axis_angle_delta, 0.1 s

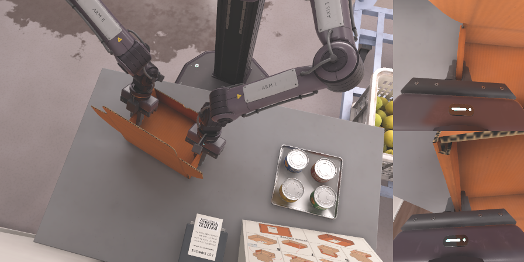R 513 -122 35, 45 -6 -89, 13 99 0, 10. L 545 120 27, 42 -6 -91, -13 -99 0, 9. Base. Camera 833 269 1119, -32 -17 -93, -42 91 -2

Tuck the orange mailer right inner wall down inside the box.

right position: 0.1 0.1 -0.1; rotation: 0.17 0.16 0.97 0.3; gripper: 0.9
left position: 0.2 0.0 -0.6; rotation: -0.16 -0.99 -0.01 2.0; gripper: 0.8
base: 0.0 0.0 0.0
